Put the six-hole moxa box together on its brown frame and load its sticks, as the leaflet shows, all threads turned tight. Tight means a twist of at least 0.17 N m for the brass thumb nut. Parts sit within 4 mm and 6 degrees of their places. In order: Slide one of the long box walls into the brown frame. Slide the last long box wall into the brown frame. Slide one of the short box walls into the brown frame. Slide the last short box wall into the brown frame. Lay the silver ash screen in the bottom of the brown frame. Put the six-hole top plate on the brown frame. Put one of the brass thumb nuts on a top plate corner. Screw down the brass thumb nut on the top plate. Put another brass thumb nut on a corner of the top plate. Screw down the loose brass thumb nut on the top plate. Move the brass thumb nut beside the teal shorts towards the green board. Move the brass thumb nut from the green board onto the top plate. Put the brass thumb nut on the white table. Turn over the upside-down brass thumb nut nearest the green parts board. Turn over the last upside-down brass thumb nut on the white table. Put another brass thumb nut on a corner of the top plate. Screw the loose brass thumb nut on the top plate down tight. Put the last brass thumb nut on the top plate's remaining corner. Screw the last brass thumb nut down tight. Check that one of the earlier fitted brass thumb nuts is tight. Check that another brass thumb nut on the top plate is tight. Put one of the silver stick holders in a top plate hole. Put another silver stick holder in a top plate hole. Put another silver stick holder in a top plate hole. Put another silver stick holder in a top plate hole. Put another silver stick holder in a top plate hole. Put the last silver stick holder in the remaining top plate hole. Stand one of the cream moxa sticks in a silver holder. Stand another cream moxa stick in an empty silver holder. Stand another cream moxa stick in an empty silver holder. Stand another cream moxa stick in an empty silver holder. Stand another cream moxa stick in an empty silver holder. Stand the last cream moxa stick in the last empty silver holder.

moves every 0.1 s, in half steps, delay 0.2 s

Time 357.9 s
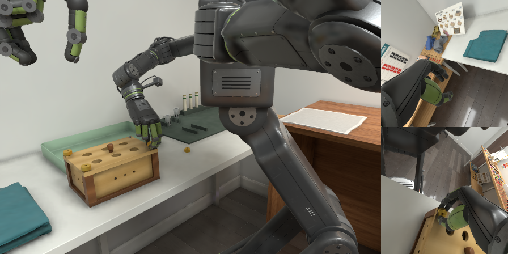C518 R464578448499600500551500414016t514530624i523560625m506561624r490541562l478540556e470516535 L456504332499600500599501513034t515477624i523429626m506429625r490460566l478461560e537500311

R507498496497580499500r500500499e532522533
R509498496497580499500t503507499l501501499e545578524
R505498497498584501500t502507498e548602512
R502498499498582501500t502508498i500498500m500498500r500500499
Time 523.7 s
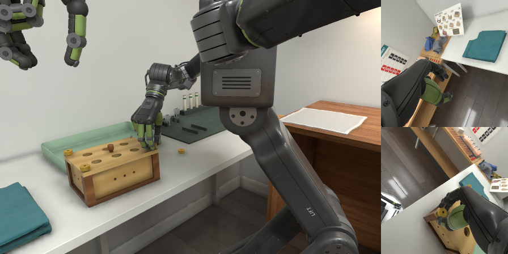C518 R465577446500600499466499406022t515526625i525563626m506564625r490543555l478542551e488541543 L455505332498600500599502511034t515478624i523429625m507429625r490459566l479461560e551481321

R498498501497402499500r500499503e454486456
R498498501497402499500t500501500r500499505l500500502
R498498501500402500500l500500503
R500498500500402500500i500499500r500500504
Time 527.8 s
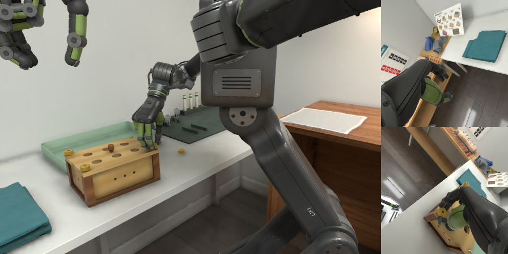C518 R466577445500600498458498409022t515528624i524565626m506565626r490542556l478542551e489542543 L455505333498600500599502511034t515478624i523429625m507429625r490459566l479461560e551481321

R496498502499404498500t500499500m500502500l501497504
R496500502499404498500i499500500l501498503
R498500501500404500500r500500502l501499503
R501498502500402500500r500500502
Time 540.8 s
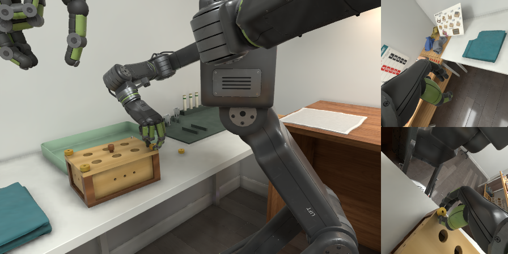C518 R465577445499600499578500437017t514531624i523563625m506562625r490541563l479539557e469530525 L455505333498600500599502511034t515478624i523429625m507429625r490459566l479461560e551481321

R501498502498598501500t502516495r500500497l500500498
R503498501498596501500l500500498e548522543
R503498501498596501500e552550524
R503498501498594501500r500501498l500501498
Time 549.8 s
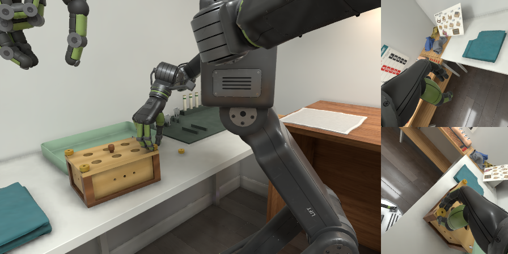C518 R466577444500600498447498416020t515528624i524563625m506563625r490543556l478542551e488544540 L456505333498600500599502511034t515478624i523429625m507429625r490459566l479461560e551481321

R499500503500406500500t500496500e466454494
R498500501499404498500t500498500r500498507l501498506
R498500501499404498500
R501498502499404498500r500500503l500500503
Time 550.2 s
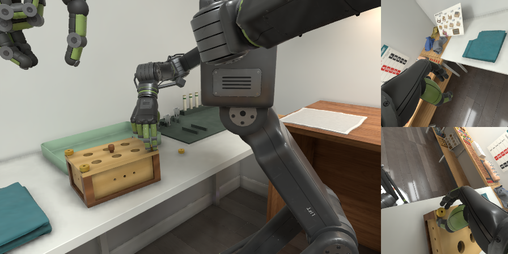C518 R466577444499600499506499400031t515524624i524570625m506569625r490541559l478541554e482533542 L455505332498600500599502511034t515478624i523429625m507429625r490459566l479461560e551481321

R501498502499402498500r500500502l500500502
R500498500498402501500r500500502
R500500500500404500500t500504500i500496500m500497500r500500502l501499502
R501500502500410500500t500505500i500495500m500496500
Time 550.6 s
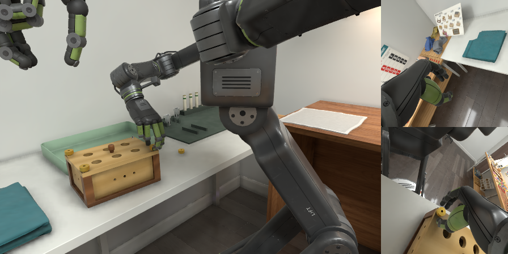C518 R465577444500600499571499430032t515523624i524570625m506570625r490541564l478540558e472530531 L455505332498600500599502511034t515478624i523429625m507429625r490459566l479461560e551481321

R501500502500418500500t500505500i500495500m500496500r500500501
R501500502501442502500t500505500m500496500
R501500502501470502500t500504500i499500500m500496500
R499500503500494500500t500504500m500496500
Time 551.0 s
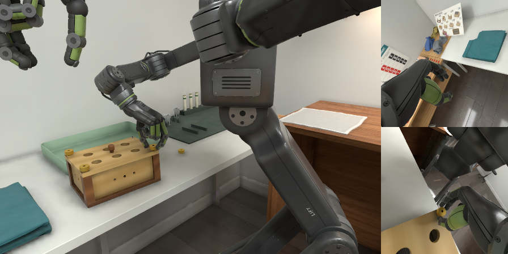C518 R466577444500600498599500487023t515528624i524566626m506566625r490540566l479539560e465528515 L455505332498600500599502511034t515478624i523429625m507429625r490459566l479461560e551481321

R499500503500514500500t500504499i499496499m500499499l500500499
R499500503500544500500t501510497i499492498m500496498r500500497l500500498e510502533
R502500504500574500500t502515495i499489497m500493497l501500497
R502500504500592500500t502513496i499491498r500500497
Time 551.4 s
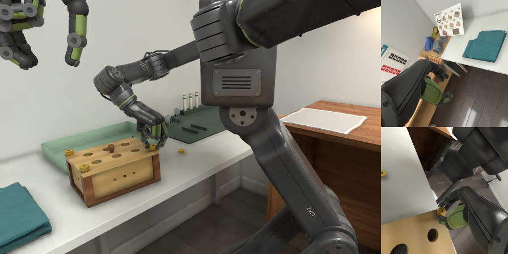C518 R466577444500600498599500486019t515531624i523566626m506564625r490540566l479539559e464528513 L455505332498600500599502511034t515478624i523429625m507429625r490459566l479461560e551481321

R501500502500598500500t502514495i499491497r500500497l501501497
R501500502500600500500r500500497e543506575
R501498502500600500500r500500497l500500498
R501498502498596501500r500500497l500500498
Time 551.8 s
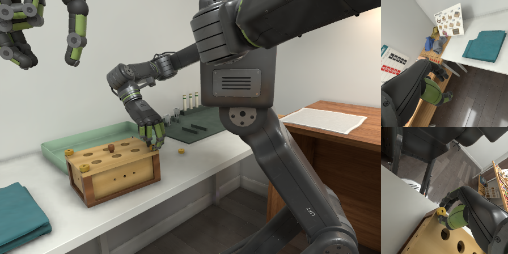C518 R465577444499600499567500426017t514532624i524564625m506563625r490540562l480539556e471531528 L455505333498600500599501511034t515478624i523429625m507429625r490459566l479461560e551481321

R503498501498594501500e546520544
R502498499499596498500r500501497l500501498e551546526
R502498499499594498500
R502498499498588501500
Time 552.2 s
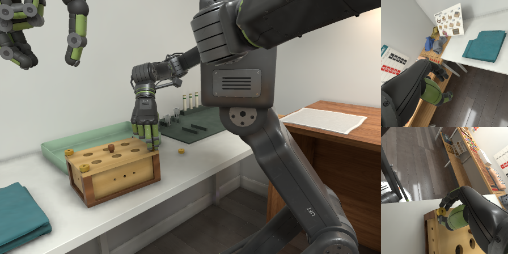C518 R466577444500600499492499400017t514531624i524564625m506563624r490540558l479540553e483535542 L455505333498600500599502511034t515478624i523429625m507429625r490459566l479461560e551481320

R502498499498576501500t504515495i499493498r499501499l500501499
R500496500500552500500
R500496500500524500500
Ri498492498r500501499l500501499
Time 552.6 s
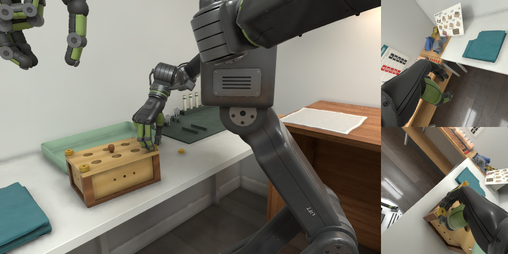C518 R466577444500600497444498417017t514531624i524564625m506563625r490542557l479541552e489543541 L455505333498600500599502511034t515478624i523429625m507429625r490459566l479461560e551481320

Rt502509498i498495499m500497499
R499498503r500501499
hold
R500498500502496499500t500505499i500497499m500498499
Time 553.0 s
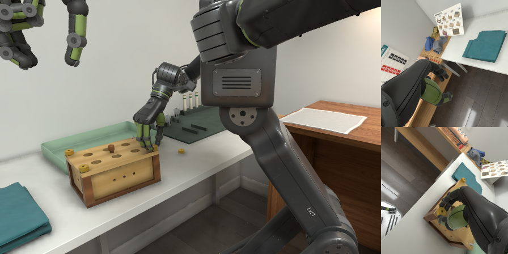C518 R466577444500600497439498421018t516531624i524565625m506563625r490542556l478542551e489546540 L455505332498600500599502511034t515478624i523429625m507429625r490459566l479461560e551481321

R499498498502488499500t500500499i501500500m500501500
R501498497500468500500t500498500i500502500m500502500
R500498500500442500500t500497500i500505500m500505500
R499498503500422500500t500497500
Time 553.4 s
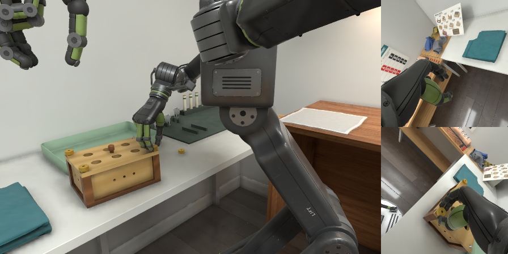C518 R466577444500600498445498416020t515529624i524565625m506564625r490543556l478542551e488545539 L455505333498600500599502511034t515478624i523429625m507429625r490459566l479461560e551481321

R499498503500410500500m500503500e466454499
R499498503500404500500m500502500r500498502l500499502
R498498501499404498500t500498500r500499504l501498503
R498500501499402498500r500497505l501498506
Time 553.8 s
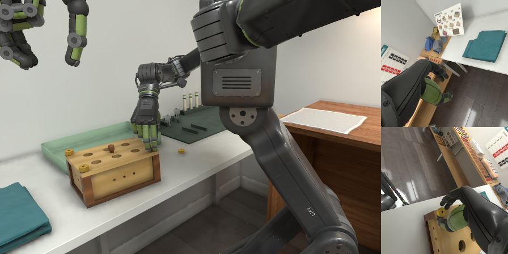C518 R466577443499600499502499400028t515526624i524569625m506568625r490543556l478542551e483535541 L455505333498600500599502511034t515478624i523429625m507429625r490459566l479461560e551481321

R499500503497402499500r500499506l500499503
R501498502498402501500
R500498500500402500500t500501500i500499500r500500504l500499504
R500500500502408499500t500504500i500495500m500496500r500500503l501499504
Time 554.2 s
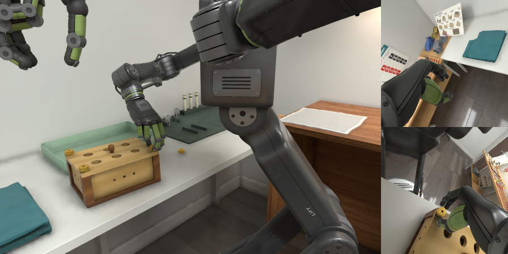C518 R465577443499600498568499427030t515524624i524570625m506569625r490540562l478540556e473531531 L455505332498600500599502511034t515478624i523429625m507429625r490459566l479461560e551481321

R500500500500416500500
R501500502500436500500t500504500i500495500m500496500
R501500502501464502500t500503501i499500500m500496501
R500500504501490502500t500503500m500496500
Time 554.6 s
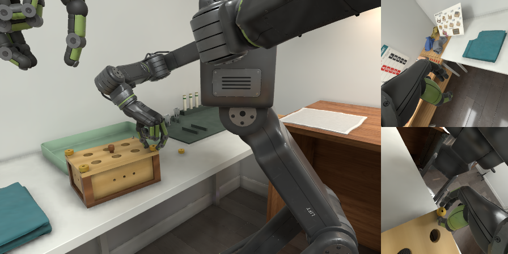C518 R466577443500600498599500485023t515528624i524566626m506566625r490540566l479539559e465529515 L455505332498600500599502511034t515478624i523429625m507429625r490459566l479461560e551481321

R500500504500510500500t500504500m500501500
R499500503500538500500t500505498i500494499m500497498l500500499e509500531
R499500503500568500500t501511496i499491498m500494497r500500497l500500498
R502500504500590500500t502515495i499489497m500491497l501500497
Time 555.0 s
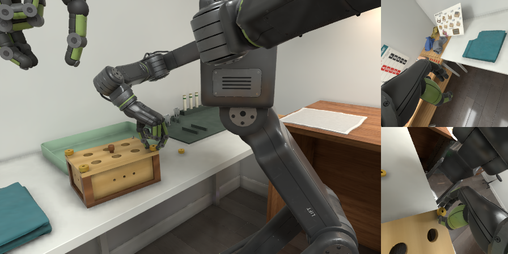C518 R466577443500600498599500488020t515531625i523567626m506565625r490540566l479539559e464529512 L455505332498600500599502511034t515478624i523429625m507429625r490459566l479461560e551481321

R502498504500598500500r500500497
R501498502500600500500r500500497l501501497
R501498502500600500500m499492497r500500497
R501498502498600501500t503515495r500500497l500500498
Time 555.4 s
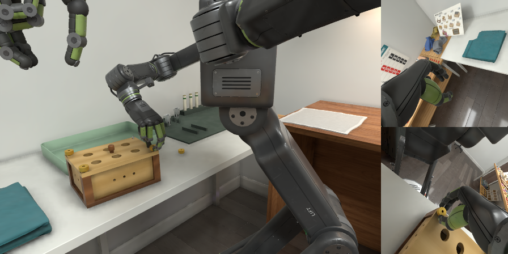C518 R466577443500600499570500429017t514532624i524564625m507564625r490540563l479539556e470531527 L455505333498600500599502511034t515478624i523429625m507429625r490459566l479461560e551481321

R501498502498598501500t504515495r500501497l500500498
R503498501498598501500t504512497i498493498m500494498l500500498e547532533
R502498499498598501500t505509497i498494498m500495498r500501498l500501498e547556510
R502498499499592498500t507511497i498493498r500501498
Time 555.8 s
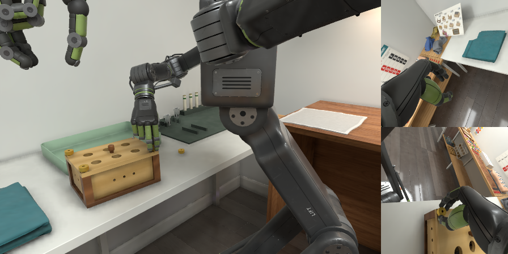C518 R466577444499600499504499400016t513532624i525564625m506563625r490540559l479540553e480533540 L455505333498600500599502511034t515478624i523429625m507429625r490459566l479461560e551481321

R504496500499580498500t508513496i498492498l500501499
R504496500500556500500t509515496i498491498m500496499r499501499l500501499
Rt509515496i498489497r499501499
R502498499501506502500i498487496m500498500l500501499
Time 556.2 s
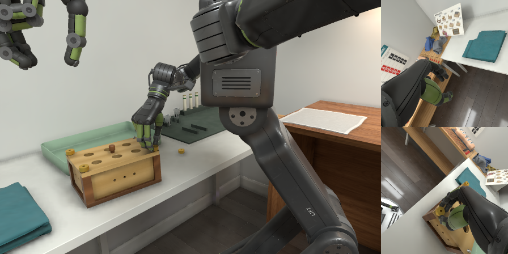C518 R466577444500600498441498419014t512533623i524565626m506559623r490541557l478541552e489546539 L455505332498600500599502511034t515478624i523429625m507429625r490459566l479461560e551482320

Ri498486496r500501499
hold
R501498502t510515495
Rt505508498i498493498
Rt499500500i499500500m500501500
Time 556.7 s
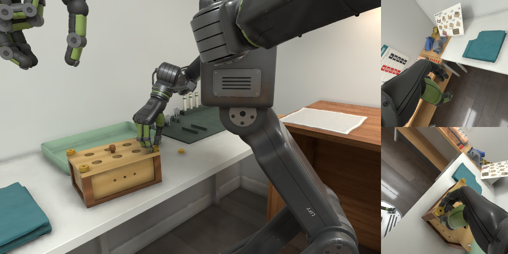C518 R466577443499600498439498421013t512533624i525564626m506558624r490543556l478542551e489547538 L455505333498600500599502511034t515478624i523429625m507429625r490459566l479461560e551481321

Rt500498500i500502500m500503500
Rt500496500i500504500m500505500
Rt502493500i500506499m500509501r500499502l500499501
Rt503493500m500508501r500498506l501498505
Ri500501499m500506501r500499505l500499504
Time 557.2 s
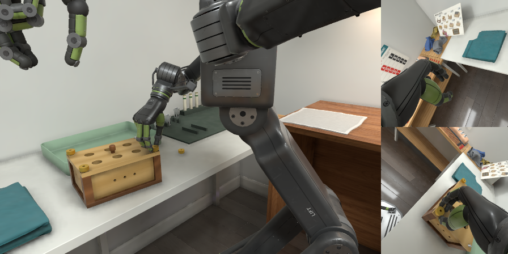C518 R466577443499600498439498421018t512531624i524567626m506561624r490543556l478542551e489547538 L455505332498600500599502511034t515478624i523429625m507429625r490459566l479461560e551481321

Rr500499503l501498504
R499500503500478500500i499499500r500500502l501499504
R499500503500438500500t500500501r500500502l501499504
R499498503500410500500r500500502
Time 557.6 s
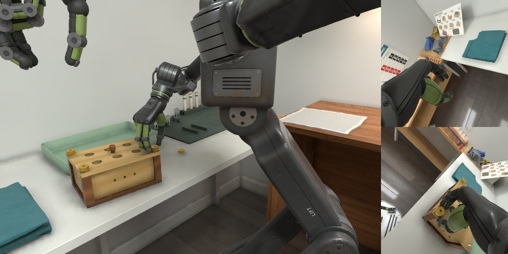C518 R466577443499600498439498421031t514524624i524571625m506569625r490541561l478540555e489547538 L455505332498600500599502511034t515478624i523429625m507429625r490459566l479461560e551481321

R497496504499402498500i500499500r500500502e462444503
R496496502499424498500r500500502l500500501
R498496501497464499500r500500502
Ri500499500
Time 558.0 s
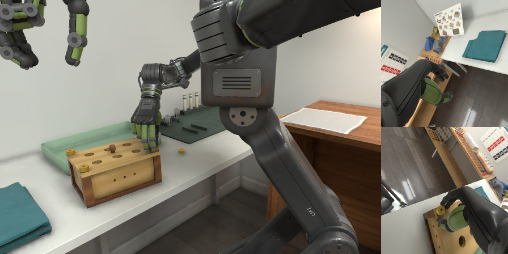C518 R466577443499600499493499400031t514524625i523571625m506569625r490541564l479539559e483536541 L456505333498600500599502511034t515478624i523429625m507429625r490459566l479461560e551481321

hold
Ri500499500
Ri500498500
R501500502
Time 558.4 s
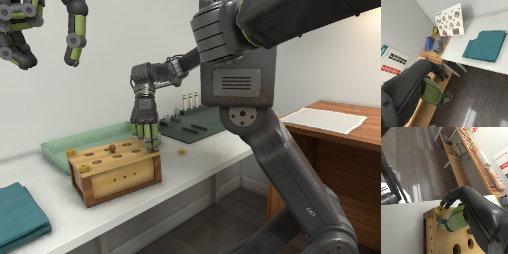C518 R466577443500600498509498400031t514524625i524571625m506569625r490541565l479539560e481535540 L455505332498600500599502511034t515478624i523429625m507429625r490459566l479461560e551481321

R501502502
Ri500498500
hold
Ri500498500
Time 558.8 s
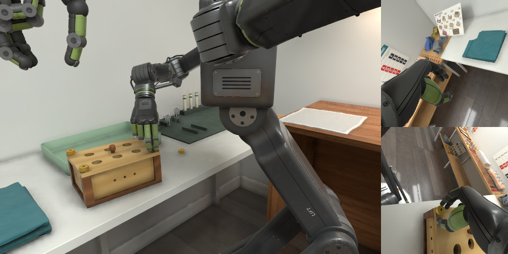C518 R466577443500600498509498400031t514524625i524570626m506569625r490541565l479539560e481535540 L455505332498600500599502511034t515478624i523429625m507429625r490459566l479461560e551481321

hold
R501496502
R503484501
R503474501
R506486499
R507506496i500501500
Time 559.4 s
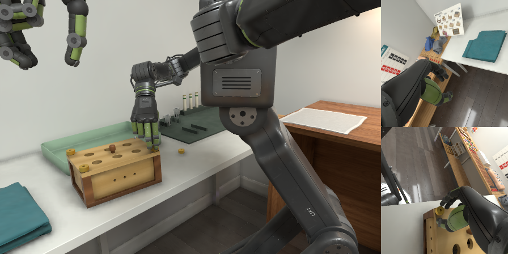C518 R466575443500600498509498400030t514524625i524569626m506569625r490541566l479539560e481534540 L455505332498600500599502511034t515478624i523429625m507429625r490459566l479461560e551481321

R505518497
R502520499
R501512502
hold
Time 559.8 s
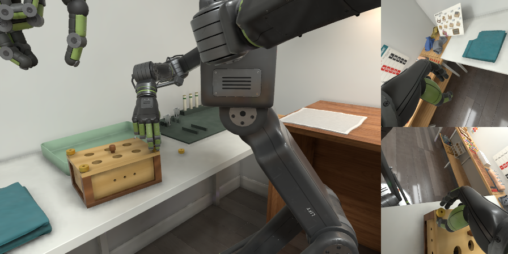C518 R467576442500600498509498400030t514524625i524569626m506569625r490541566l479539560e481535540 L455505332498600500599502511034t515478624i523429625m507429625r490459566l479461560e551481321

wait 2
R501500502
R501502502t501506500i500494500m500496501
hold
Rt500506500i500494500m500495500
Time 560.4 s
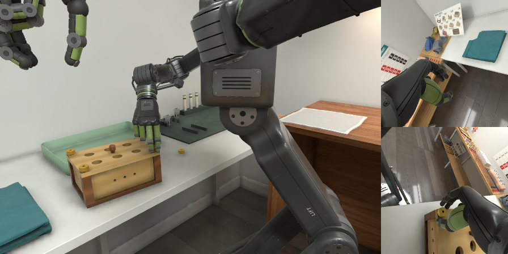C518 R467578442500600498509498400031t514524625i524570626m506569625r490541566l479539560e482536540 L455505332498600500599502511034t515478624i523429625m507429625r490459566l479461560e551481321

Rt500505500i500495500m500494500
Rt500508497i499495498m500496498l500500499
Rt502516495i498492497m500493497r500500497l501500497
R499500503501502502500t502518493i498491496m500492495
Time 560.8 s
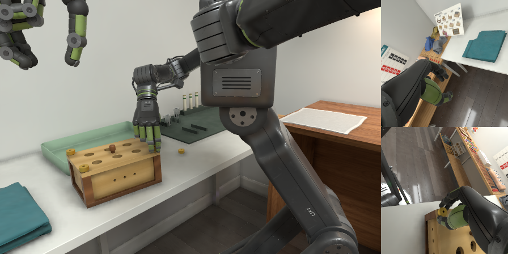C518 R467578442500600498509498400018t515530625i524563626m506564626r490541566l478539559e482536540 L455505332498600500599502511034t515478624i523429625m507429625r490459566l479461560e551481321

R499498503500510500500t502519493i499490497m500491496r500500497l501501497
R499498503500522500500t502521493i498489497m499490496r500500497l501501497
R500498500500532500500t503523491i498488496m499488495
R500496500500540500500t505526489i497486495m499486494r500500497l500500498
R498496501500544500500t507528488r500501497l500500498
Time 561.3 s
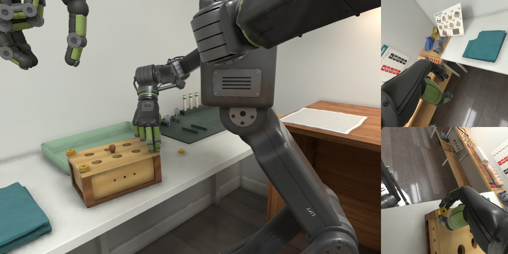C518 R467578443500600498501498400016t514532624i524563625m506564625r490541562l479540556e483537540 L455505332498600500599502511034t515478624i523429625m507429625r490459566l479461560e551481321

R496498502500544500500l500500498
R497498504501544502500t505527489m500485493r500501498l500501498
R497498504501544502500t506525490i498489496r500501498
R496498502500544500500
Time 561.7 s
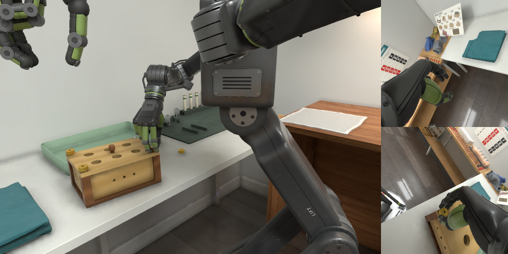C518 R468578442500600498467498406015t514533623i524561625m506565625r490541558l479540553e487542540 L456505332498600500599502511034t515478624i523429625m507429625r490459566l479461560e551481321

R498498501500540500500t508523491i498491497r499501499l500501499
R498496501500526500500i498492497m499485494r499501499
Rt509522492
R497498504t508521492i498493497
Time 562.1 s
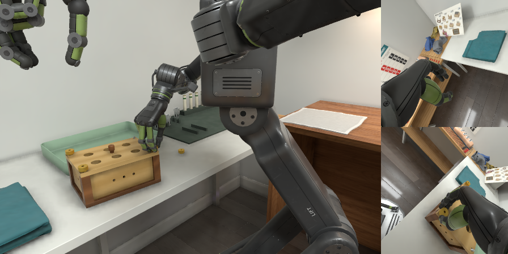C518 R468578442500600498442498418015t511533623i524560625m507566625r490542557l478541551e489547538 L456505332498600500599502511034t515478624i523429625m507429625r490459566l479461560e551481321

Rt502520492i499495498
Rt499520493i499495499m500485494
Rt497511496i499495499m500494498
Rt497508497
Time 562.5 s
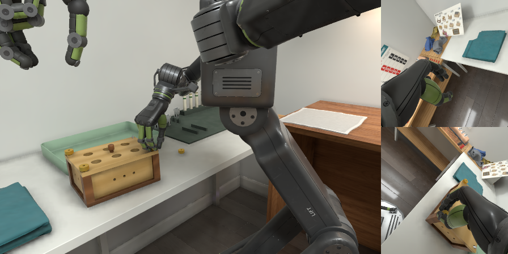C518 R467578442500600498439498421000t521544620i522555623m506558623r490543556l478542551e489548537 L456505332498600500599502511034t515478624i523429625m507429625r490459566l479461560e551481321

Rt497503498i499495498m500498499r500500501l500500501
Rt497492502i500503500m500505501r500499504
Rt496480504i501511501m500512502r500498509l501498505
Rt496478505i501512502m500514503l501498507
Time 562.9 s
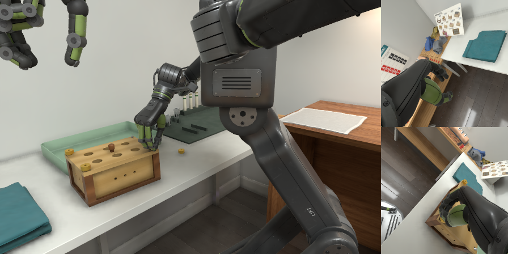C518 R467578442500600498439498421000t519547620i522557624m506555622r490543556l478542551e489548537 L455505332498600500599502511034t515478624i523429625m507429625r490459566l479461560e551481321

Rt495476504i501509501
Rt495482502r500500502l500499504
Rl500500502
Rt500501500
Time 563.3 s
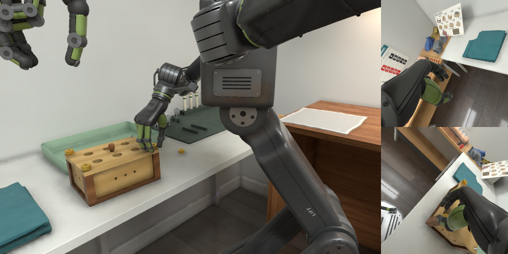C518 R467578442500600498439498421027t516526624i523568625m506569625r490541565l479539558e489548537 L456505332498600500599502511034t515478624i523429625m507429625r490459566l479461560e551481321

R500498500500478500500t501505500
R501498502500444500500t501506500
R499498503500424500500t501503500
R499496503498420501500t500502500
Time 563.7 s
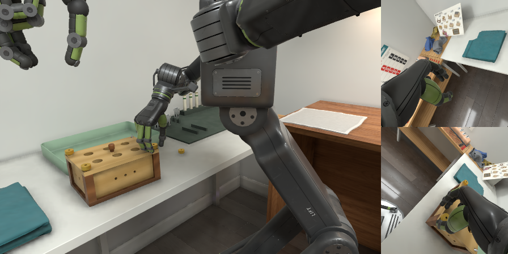C518 R467578442500600498444499417034t514521624i524569625m506570625r490541566l478539560e489546538 L456505332498600500599502511034t515478624i523429625m507429625r490459566l479461560e551481321

R496496502498440501500
R494496501497472499500t497503499
Rt494504499
Rt493504499
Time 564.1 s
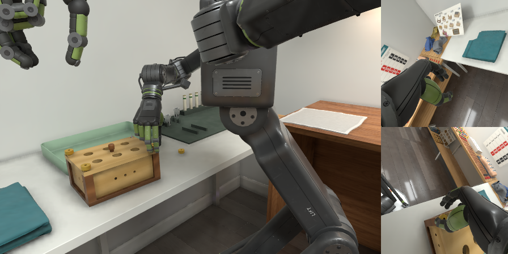C518 R468577443499600499493499400033t519522625i524569625m506570625r490541566l478539560e483536541 L456505333498600500599502511034t515478624i523429625m507429625r490459566l479461560e551481321

Rt492504499
Rt492504499
Rt492504499
Rt492503499
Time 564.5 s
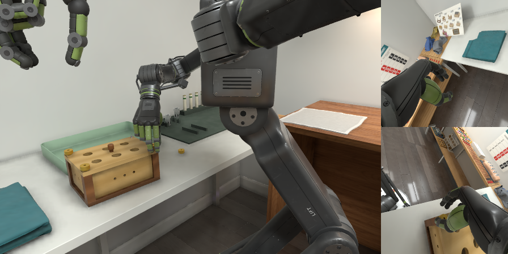C518 R468577443500600498496498400032t519523624i524569625m506570625r490541566l478539560e483536541 L456505332498600500599502511034t515478624i523429625m507429625r490459566l479461560e551481321

Rt492503499
hold
Rt493502499
hold
